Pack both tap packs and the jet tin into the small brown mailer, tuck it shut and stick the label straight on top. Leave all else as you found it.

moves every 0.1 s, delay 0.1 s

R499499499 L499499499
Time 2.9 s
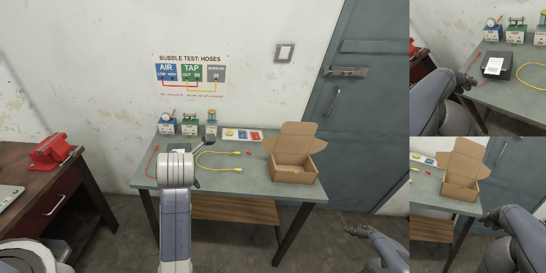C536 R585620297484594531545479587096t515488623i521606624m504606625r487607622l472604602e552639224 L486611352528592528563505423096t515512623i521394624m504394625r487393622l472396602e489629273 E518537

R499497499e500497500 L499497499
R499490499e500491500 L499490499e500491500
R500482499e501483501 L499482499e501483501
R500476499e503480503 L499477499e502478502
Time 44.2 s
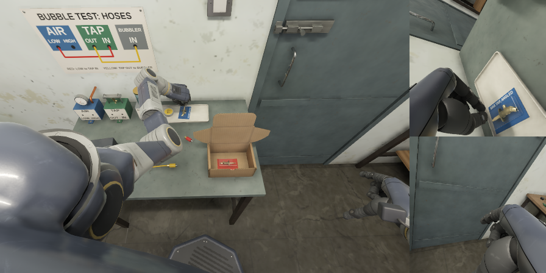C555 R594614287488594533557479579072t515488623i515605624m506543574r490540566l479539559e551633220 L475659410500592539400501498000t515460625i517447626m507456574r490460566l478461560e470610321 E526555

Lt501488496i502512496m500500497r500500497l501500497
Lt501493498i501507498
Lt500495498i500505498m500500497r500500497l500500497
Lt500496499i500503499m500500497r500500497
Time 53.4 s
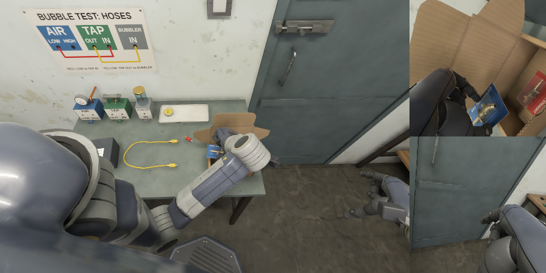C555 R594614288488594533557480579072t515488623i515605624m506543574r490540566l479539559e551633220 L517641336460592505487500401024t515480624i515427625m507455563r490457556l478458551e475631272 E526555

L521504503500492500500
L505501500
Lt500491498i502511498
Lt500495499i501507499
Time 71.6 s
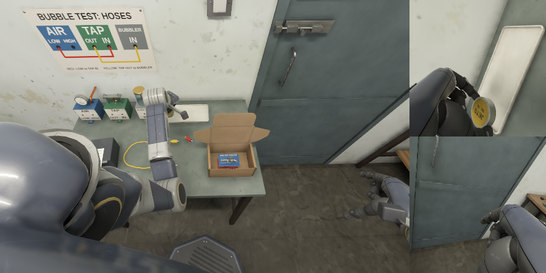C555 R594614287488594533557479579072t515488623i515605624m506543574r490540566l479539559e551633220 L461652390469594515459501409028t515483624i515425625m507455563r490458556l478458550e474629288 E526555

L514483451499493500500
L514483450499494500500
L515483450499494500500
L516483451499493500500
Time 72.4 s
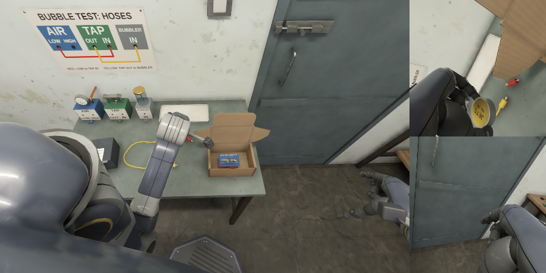C555 R594614288488594533557480579072t515488623i515605624m506543574r490540566l479539559e551633221 L476639348467594509477501403028t515483624i515425625m507455563r490458556l478458550e455633262 E526555

L536496467499493500500
L540500478499493500500
L546505491499493500500
L550508501499494500500
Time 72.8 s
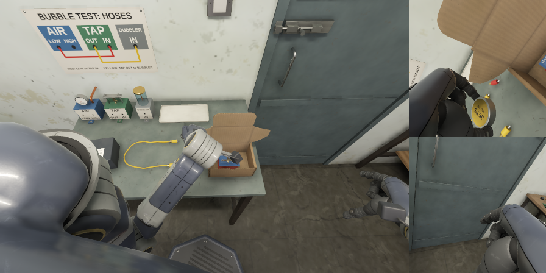C555 R594614288488594533557479579072t515488623i515605624m506543574r490540566l479539559e551633221 L492637334466594505487501401028t515483624i515425625m507455563r490458556l478458550e456633265 E526555

L551509505499494500500
L551509507499494500500e543492513
L551509507500494500500
L547509506500495499500
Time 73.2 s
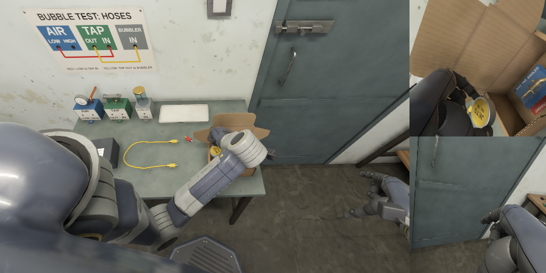C555 R594614288488594533557480579072t515488623i515605624m506543574r490540566l479539559e551633220 L514641336465594501497499400028t515483624i515425625m507455563r490458556l478458550e474632272 E526555

L528505503500497499500
L508501501
hold
hold
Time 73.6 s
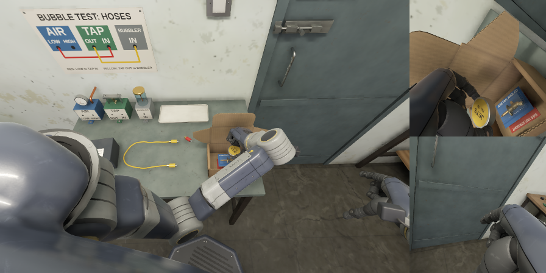C555 R594614288488594533557480579072t515488623i515605624m506543574r490540566l479539559e550633220 L528644337465594499502499400028t515483624i515425625m507455563r490458556l478458550e484628275 E526555

hold
hold
hold
L499500500
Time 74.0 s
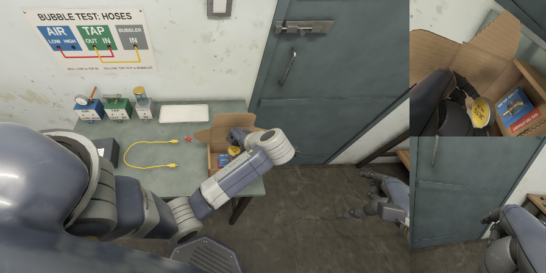C555 R594614288488594533557480579072t515488623i515605624m506543574r490540566l479539559e551633220 L528644337466594499502499400028t515483624i515425625m507455563r490458556l478458550e484628275 E526555

hold
hold
hold
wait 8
L497519504
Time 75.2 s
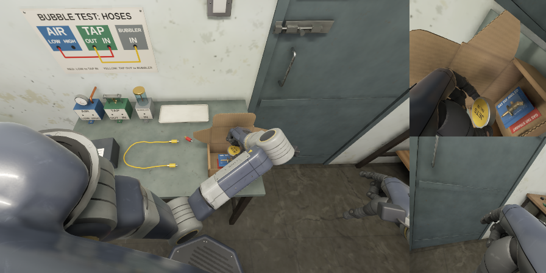C555 R594614288488594533557480579072t515488623i515605624m506543574r490540566l479539559e551633220 L528644337466594499502499400028t515483624i515425625m507455563r490458556l478458550e484628275 E526555

L495537507
L495538507
L497530504
L498522501
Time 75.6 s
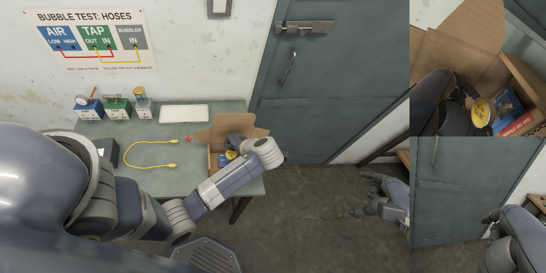C555 R594614288488594533557480579072t515488623i515605624m506543574r490540566l479539559e551633220 L526658340466594499502499400028t515483624i515425625m507455563r490458556l478458550e480630274 E526555

L499516500t501490499i501510499
L499508500t500497500i500503500
L499502499t500501500i500499500
Lt500502500i500498500
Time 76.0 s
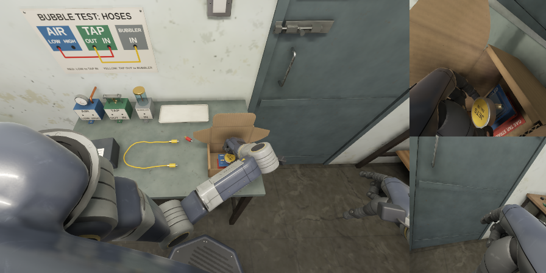C555 R594614288488594533557479579072t515488623i515605624m506543574r490540566l479539559e551633220 L526664341466594499502499400029t515484625i515424626m507455563r490458556l478458550e478630274 E526555

Lt500503500i500497500
Lt500504500i500496500
Lm500500501
Lm500501505r500502503l500501501
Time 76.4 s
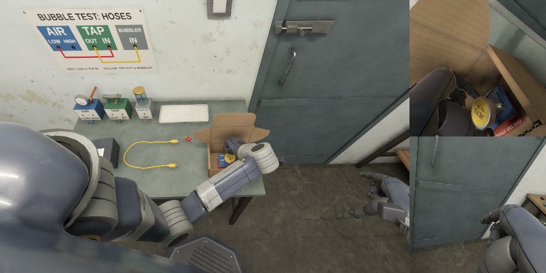C555 R594614288488594533557480579072t515488623i515605624m506543574r490540566l479539559e551633220 L526664341466594499502499400035t515487624i515420626m507455563r490458556l478458550e478630274 E526555

Lm500500506r500502506l501502505
Lm500500506r500501505l501503505
Lm500500505r500500503l500502506
Lm500501504r500500502
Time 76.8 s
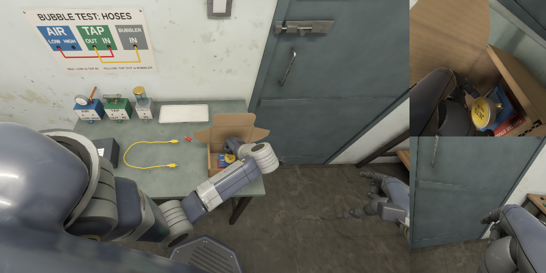C555 R594614288488594533557480579072t515488623i515605624m506543574r490540566l479539559e551633220 L526664341466594499502499400036t515488624i515419626m507455570r490459561l479461555e478630274 E526555

Lt500499500m500501503r500500502l500499503
Lm500501502r500500502l501500502
Lr500500502
Lr500500502
Lr500500502
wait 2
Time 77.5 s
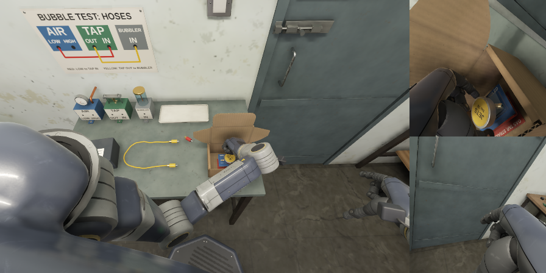C555 R594614288488594533557480579072t515488623i515605624m506543574r490540566l479539559e551633220 L526664341466594499502499400035t515488624i515419626m507457574r490460566l479461559e478630274 E526555

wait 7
L500481497
L501462494
L501456492
L499457490
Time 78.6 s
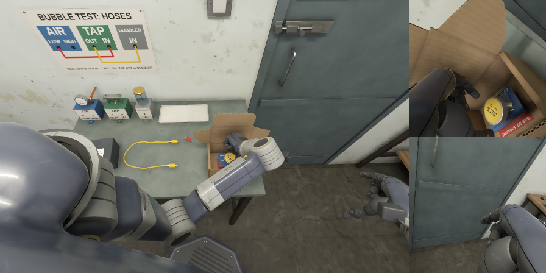C555 R594614288488594533557480579072t515488623i515605624m506543574r490540566l479539559e551633220 L527653339466594499502500400035t515488624i515419626m507457574r490460566l479461559e480630274 E526555

L492462484
L485469480
L488483486
L495495495
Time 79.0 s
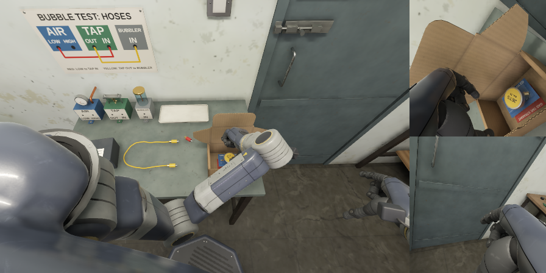C555 R594614288488594533557480579072t515488623i515605624m506543574r490540566l479539559e551633220 L523638332466594499502500400035t515488624i515419626m507457574r490460566l479461559e482629275 E526555

hold
hold
hold
hold
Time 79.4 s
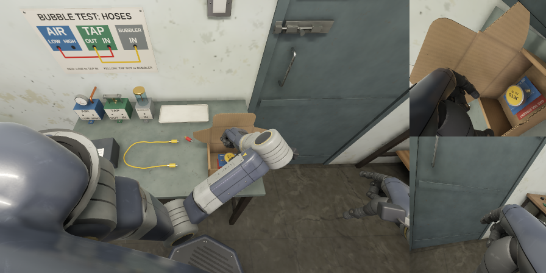C555 R594614288488594533557480579072t515488623i515605624m506543574r490540566l479539559e551633220 L523638332466594499502499400035t515488624i515419626m507457574r490460566l479461559e482629274 E526555

B500497507
B500490520
B500482534
B500476546
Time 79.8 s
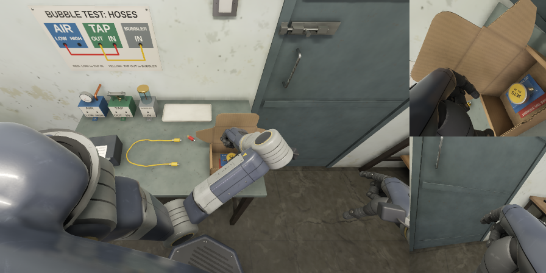C555 R594614287489594533557479579072t515488623i515605624m506543574r490540566l479539559e551633219 L523638332466594499502499400035t515488624i515419626m507457574r490460566l479461559e483629275 E526555

L502499498 B501471557
B501467565
B501465569
B501465570
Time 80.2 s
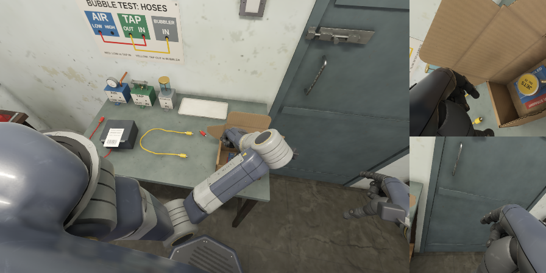C555 R594614288488594533557479579072t515488623i515605624m506543574r490540566l479539559e549633220 L523638332466594499502499400035t515488624i515419626m507457574r490460566l479461559e481629276 E526555

B502466568
B501468563
B501473554
B500479543
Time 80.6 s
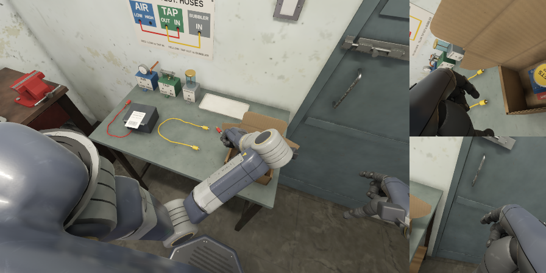C555 R594614288488594533557480579072t515488623i515605624m506543574r490540566l479539559e549633220 L522638332466594499502499400035t515488624i515419626m507457574r490460566l479461559e481629276 E526555

B500485530
B500492515
hold
hold
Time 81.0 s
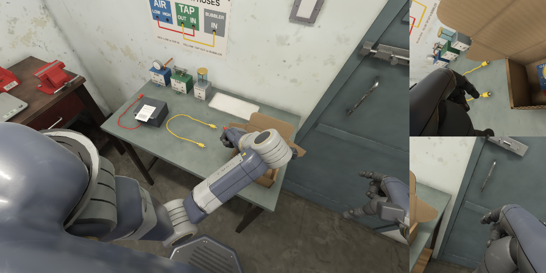C555 R593614288488594533557480579072t515488623i515605624m506543574r490540566l479539559e550633221 L522638332466594499502500400035t515488624i515419626m507457574r490460566l479461559e481629275 E526555

B500500500
hold
hold
hold
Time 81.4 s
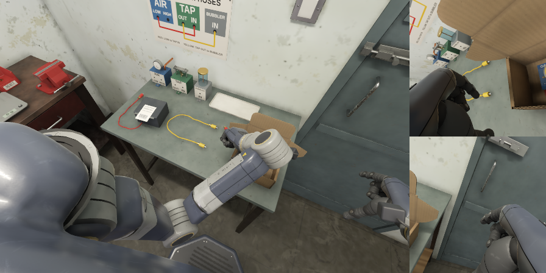C555 R594614288488594533557479579072t515488623i515605624m506543574r490540566l479539559e551633220 L523638332466594499502499400035t515488624i515419626m507457574r490460566l479461559e482629274 E526555

hold
hold
hold
hold
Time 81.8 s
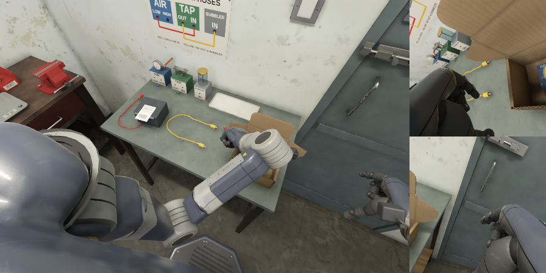C555 R594614288488594533557480579072t515488623i515605624m506543574r490540566l479539559e551633220 L523638332466594499502499400035t515488624i515419626m507457574r490460566l479461559e482629274 E526555

hold
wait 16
R498502506501500502500t500503501i500497501 L498493506500502493500t500497500i500503500
R498504512502499503500t500504501i500495502 L497486512500505485500t501492499i501507499m500500498r500500498l500499498
R498505514503499504500t500504501 L496484514500506483500t500498500i500502500m499500500r499500500l500499500
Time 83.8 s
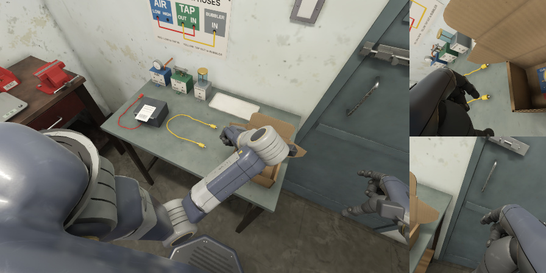C555 R593615290486593534557480579070t515489623i515604624m506543574r490540566l479539559e551633220 L523636334473596499499499400032t515486624i515421626m507457574r490460566l479461559e481629275 E526555

R498504514503500504500t500503501i500492502 L496485514500505483500t500494499i500506499m500500499r500500499l500500499
R498504513503500504500t500512503i500484503m500500498r500500498l500500499 L496485515501505483500t500501500i500499500m500500501r500500501l500500501
R498505513503499504500t500505500i500497500m500501500r500500499l500499500 L496484514501505483500t500499500i500501500m500500501
R498505513503499504500t500502499i500501498m500500501r499500500 L496486514500505483500t500498500i500503500
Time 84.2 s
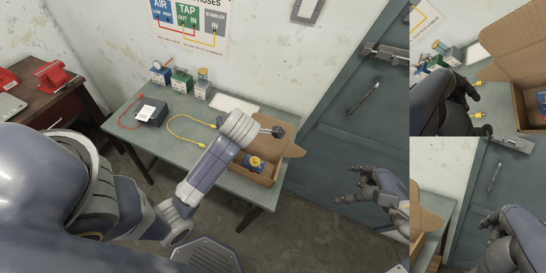C555 R593617296480591537558480579055t515498626i515591627m506544573r490540565l479539559e551633220 L523629341499600501491501400026t515482624i515425625m506457573r490460565l479461559e478630275 E526555

R499505513503500504500t500501498i500504498m500500501r500500501l500500501 L496488515500506483500t500498500i500502500
R499505514503500504500i500499499 L496490515501506483500t500497500i500503500
R498505514504500504500t500505500i500495500 L497493515501505483500
R498505513504500504500t500506500i500495500 L497497516500505483500t500498500i500503500
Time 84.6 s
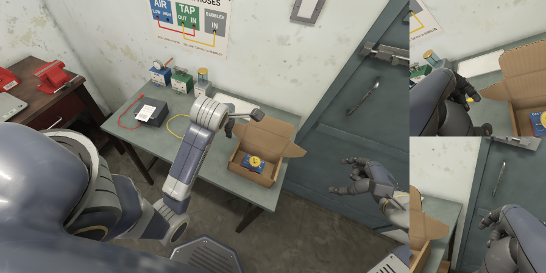C555 R592619303474587541559481579053t515500624i515593625m506544574r490540566l478539560e552633221 L522624348525597500483504402022t515479624i515427625m506457574r490460566l478461559e476631276 E526555

R498505513503499504500i500496500 L497500517500505483500t500494499i500507499m500500498r500500498l500500498
R498504513503499503500t500515500i501486500m500500498r500500498l500500498 L497503517501505483500t500501500i499500500m500500501r500501500l501500500
R499505513503500503500t500505500i500495500m500499500r499500500l501500500 L497507517501505483500t500497500i500503500m500499500r500500499
R498505513503500504500t500504500i500496500m500500501r500500501 L497509518500505483500t500499501i500501501m500500501r500500501l500500501
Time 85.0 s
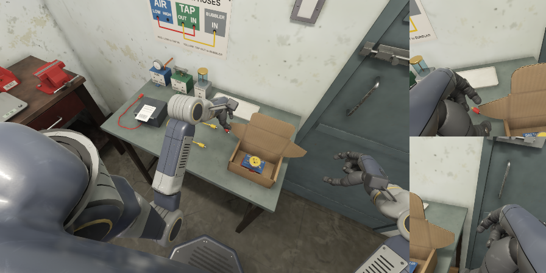C555 R592622309469584545559480578037t515511624i516582626m506544573r490540565l478539559e552633221 L522624355548588497477510403018t515477624i515430625m506457574r490460565l479461559e472632275 E526555

R498505514503499505500t500506500i500493500m500500501r500501500l501500500 L497510518500506483500t500499500i500502500
R499505514503499504500t500517498i501482498m500500497r500500497l500500498 L498510518501506483500t500494499i500507499m500500499r500500499l500500499
R499505513503500504500t500503500i500495500m500500499r499500500l499500500 L498509517500504484500t499500500i500501500m500500501r500500501l501500500
R499505513503500504500t500501500i500498500m500500501r500500501l500500501 L498505510500502489500t500496499i500505499m500499500r500500499
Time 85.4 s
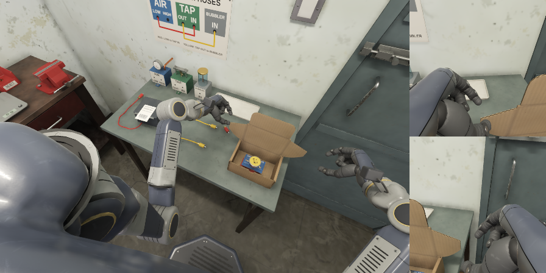C555 R591624316462579548559481578020t515522624i516570625m506543573r490540564l479539558e554633222 L522629364568573492472516405012t515473624i515435625m506457573r490460565l479461559e470632275 E526555

R499505513503500504500t500499501i499503501 Lt500500501i500499501m500500501r500500501l500500501
R498505513503500504500t500503500i500496500m500500501l501500500 Lt500499500i500503499
R498505513503500504500i499497500 L500499499t501494499i501507498m500500498r500499498l500500498
R499504513503499504500t500504499i500496499 Lt500500501i500499500m500500501r500499500l500501500
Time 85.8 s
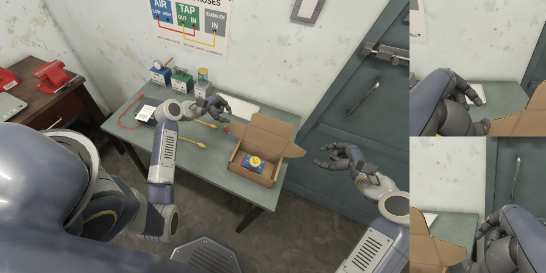C555 R590626322457575551560482578021t516521624i516570625m506543574r490540566l479539560e555633223 L522629365573568491472518406011t515472624i516436625m506457574r490460566l479461560e470632275 E526555

R499504513503499504500t500512498i501489498m500500497r500500498l500500498 Lt500501501m500500501r500500501l500500501
R499505514503500504500t500504500i500497500m500501500r500500501l500500501 Ll500500501
R499505513503500503500t499502501m500500501r500500501l500500501
R499503507502500502500t500502500i500498500m500500501r500500501l500500501
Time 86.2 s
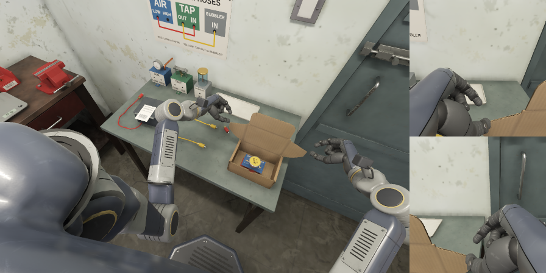C555 R590629329452570554561482577010t515529623i516564625m506544573r490540566l479539559e557633225 L522629366573568491472518406011t515472625i516435625m506457574r490460566l478461560e470632275 E526555

Rt501512497i502487496m500500497r500500497l500500497
Rt500502500i500498500m500501500r500500499l500500499
Rt500496501i499505501m500500501r500500501l500500501
Rt499493502
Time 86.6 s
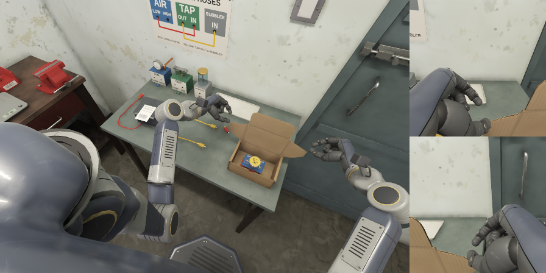C555 R590629330451568554561482577000t516535622i517557623m506544572r490540564l478539558e557633225 L522629366573568491472518406011t515472625i516435625m506457574r490460566l478461560e470632275 E526555

Ri499504501r500500501
R499499498
L500499498
hold
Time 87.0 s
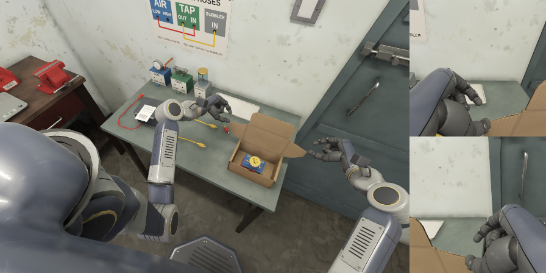C555 R590629330451568554561482577012t515528624i515565625m506544574r490540566l478539560e557633225 L522629365573568491472518406011t515472625i516435625m506457574r490460566l478461560e470632275 E526555

hold
hold
R492508503 L507508496
R484516508 L514517492
R481520509 L516520490
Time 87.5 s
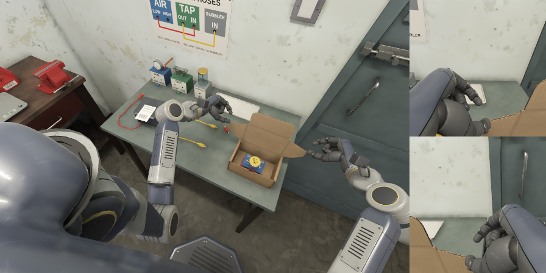C555 R589631331451568554561482577012t515528624i515565625m506544574r490540566l478539560e556633224 L524631365573568491472518406011t515472625i516435625m506457574r490460566l478461560e469632274 E526555

R481519508 L515518491
R489511504 L509511494
L503504497
hold
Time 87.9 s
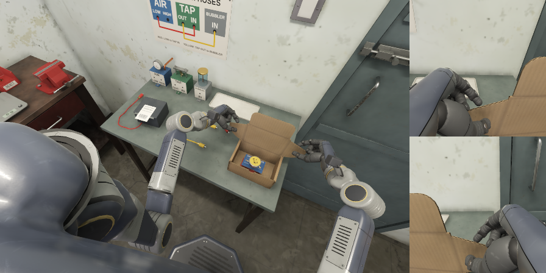C555 R582638334451568554561482577012t515528624i515565625m506544574r490540566l478539560e554633222 L530638362573568491472518406011t515472625i516435625m506457574r490460566l478461560e466633270 E526555

hold
R499499499t500505500i500496500 Lt500494500i500503500
Rt500506500i500495500 Lt500493500i500504500
Ri500495500 Li500504500
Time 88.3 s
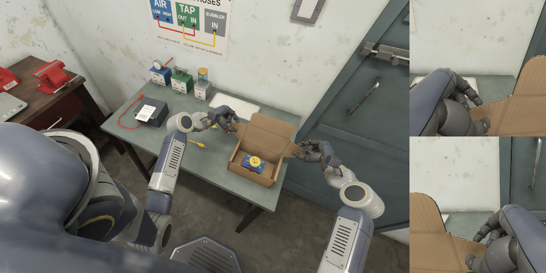C555 R582638334451568554561482577008t515530624i515564626m506543574r490540566l478539560e554633222 L530638361573568491472518406008t515469625i516436625m506457574r490460566l478461560e465633270 E526555

Rt500505500i501494500 Lt500495500i500504500
Rt500504500i501495500 Lt500495500i500504500
Rt500505500i501494500 Lt499495500i500505500
Rt500505500i501494500 Lt499495500i500505500
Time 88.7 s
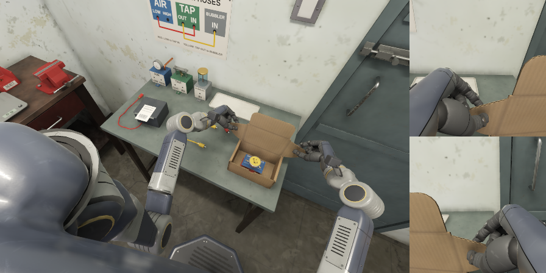C555 R582638334451568554561482577000t515536625i516557626m506543574r490540566l478539560e554633222 L530638361573568491472518406000t515463625i516441625m506457574r490460566l478461560e465633270 E526555

Rt500505500i501494500 Lt500495499i501505500
R499499499500501500500i500498499 Lt500499499i501505500
R497500497497507502500t501507497i501491497r500500499l501500499 L499500496497494501500t501495499i501504499
R494500494495513504500t501514494i502485494m500500497r500500497l501500497 L498500493494487502500t501488496i501510496m500500498r500500498l500500498
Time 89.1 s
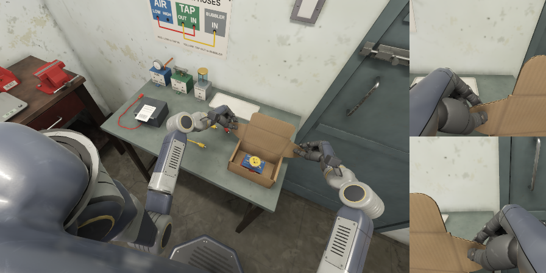C555 R582638334452569555563483576000t515539625i516554626m506543574r490540566l478539560e554633222 L530638361573568492473517405000t515461625i516445626m506457574r490460566l478461560e465633270 E526555

R493499492495516505500t502518492i504479491 L498499490492485502500t502481493i503515493m500500497r500500497l501500497
R493499493495516505500m500500497r500500497l501500497 L498499490492484502500t502481492i503518492m500500497
R492500494495515506500m500500497r500500497l501500497 L500499491493484501500i503519492m500500497r500500497l501499497
R492500495495515506500m500500497r500500497 L501499491493485500500m500500497r500500497
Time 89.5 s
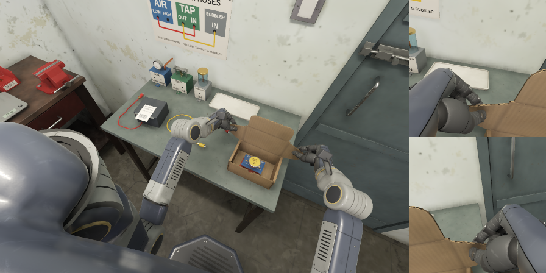C555 R580638332461570560580494560000t514541624i516553626m506544571r490540563l479539556e551633217 L529638358571570501496506400000t514457624i516445625m506457571r490460563l479461557e460633266 E526555

R491500496496516507500m500500497r500500497l500500498 L502499490492485499500t504483494m500500497r500500497l500500498
R490500496496516507500t505516494m500500497r500500497l500500498 L503500489492484499500t505484494i503520491m500500497r500500497l500500498
R489500497497515507500 L504500489492485498500
R488499498498515508500m500500497r500501498l500501498 L506499489492485497500t508486495i503519492m500500497r500499497l500499498
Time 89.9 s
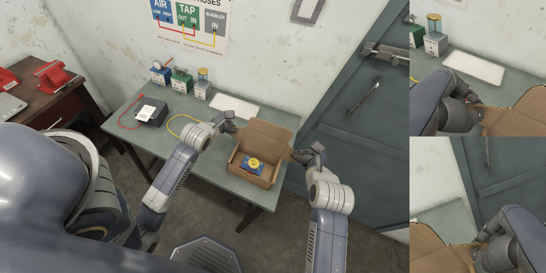C555 R577638329469570564592505538000t512542623i516553626m506544567r491540559l479539554e551633216 L529638355571570511520494402000t511455623i516444626m506456568r490460560l479460554e457633264 E526555

R487500499499515508500 L507500489493485497500
R486500500499515508500 L508500489493485496500t509488495m500500497l500499498
R486501501500515509500t509513495m500501498r499501499l500501499 L510500489493486495500t509491496i500521490m500499498r499499499
R485501502501514509500 L511500489494486494500
